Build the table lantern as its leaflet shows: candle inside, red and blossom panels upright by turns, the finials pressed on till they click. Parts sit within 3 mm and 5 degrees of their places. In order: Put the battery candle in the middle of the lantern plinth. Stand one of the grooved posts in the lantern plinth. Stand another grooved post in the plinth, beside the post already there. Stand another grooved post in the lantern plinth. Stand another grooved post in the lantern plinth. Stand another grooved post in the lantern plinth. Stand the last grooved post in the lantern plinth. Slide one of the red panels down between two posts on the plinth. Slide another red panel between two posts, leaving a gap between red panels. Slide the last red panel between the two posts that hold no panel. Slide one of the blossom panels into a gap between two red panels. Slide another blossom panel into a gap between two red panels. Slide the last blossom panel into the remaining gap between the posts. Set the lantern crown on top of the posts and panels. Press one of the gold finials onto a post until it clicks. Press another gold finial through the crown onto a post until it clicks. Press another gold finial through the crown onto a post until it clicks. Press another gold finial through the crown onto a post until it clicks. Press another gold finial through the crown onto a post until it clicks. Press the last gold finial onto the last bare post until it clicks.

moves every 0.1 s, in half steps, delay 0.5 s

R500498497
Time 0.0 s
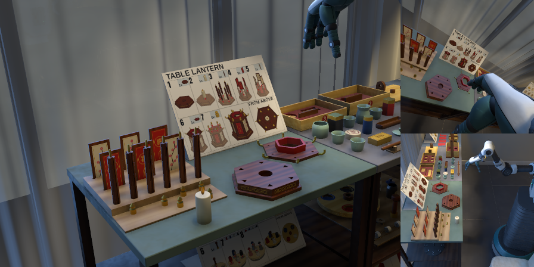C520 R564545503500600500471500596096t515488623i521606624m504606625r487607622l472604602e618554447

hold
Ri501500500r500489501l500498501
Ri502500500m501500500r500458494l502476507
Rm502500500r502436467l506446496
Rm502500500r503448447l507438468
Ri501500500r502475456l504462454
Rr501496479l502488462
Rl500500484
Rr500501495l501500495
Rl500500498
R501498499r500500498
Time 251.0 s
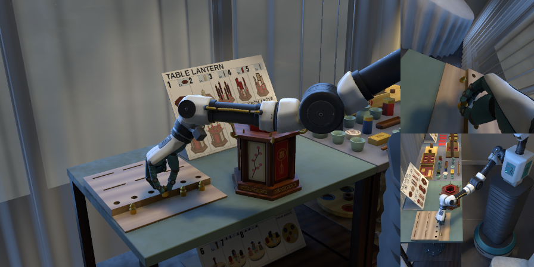C520 R470635520500600500402500479005t515535624i524555626m507556626r491540559l479540554e564576492

R587448477499484502500
R596444479499482502500
R601440485500480503500
R604438491500480503500
R602436499499480502500
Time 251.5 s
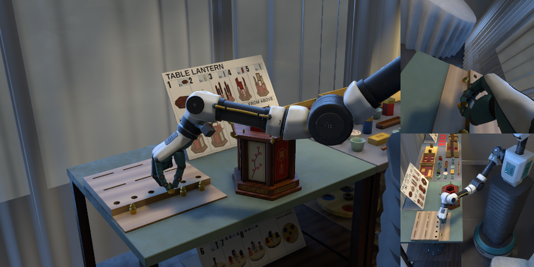C520 R478630517498600500403498474005t515535624i524555626m507556626r490541558l478541552e574588490

R602436506498480503500
R600436515498480503500
R599436522499480502500
R593438527499480502500
R585440531499482502500
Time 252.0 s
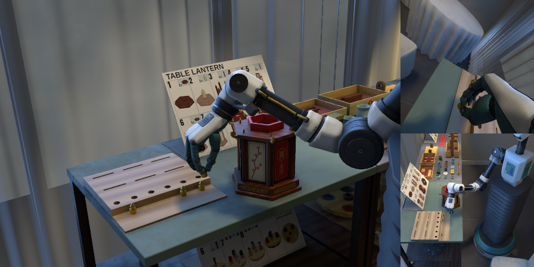C520 R501616514495600501409496460005t515535624i524555626m507556626r490542557l478541552e591600493

R575444534499484502500
R567452535499486502500
R560460534499486502500
R548474530499490502500
R531500519499494502500
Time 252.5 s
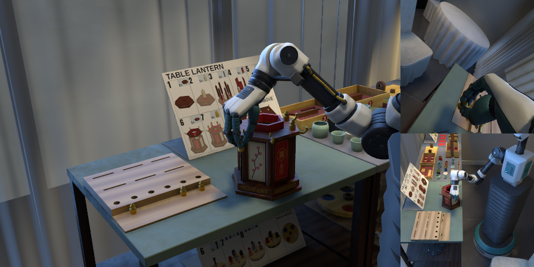C520 R525601519492600499417493445005t515535624i524555626m507556626r490542557l478541552e613596519

R514520508
R502518501497498500500
hold
hold
hold
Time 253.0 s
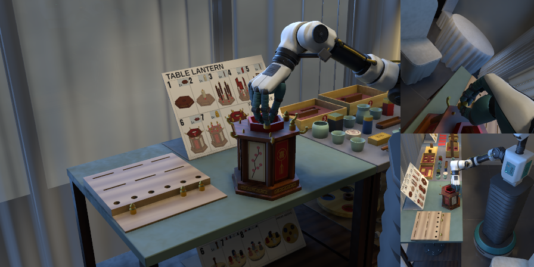C520 R540593527490600499423492436005t515535624i524554626m507556626r490542557l478541552e636573543

hold
hold
hold
R497498498
hold
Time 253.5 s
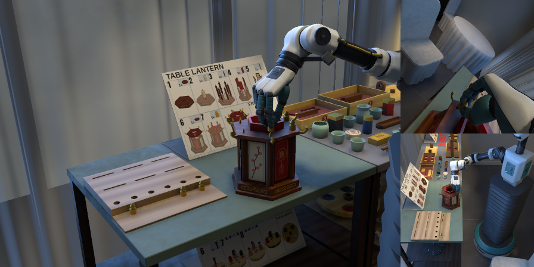C520 R541596528490599497424491436005t515535624i524554626m507556626r490542557l478541552e638573543

hold
R498498496
hold
Rm499494497
R500502497t501512497i499495498m499492496
R500508497t501512496r500501499l500500499
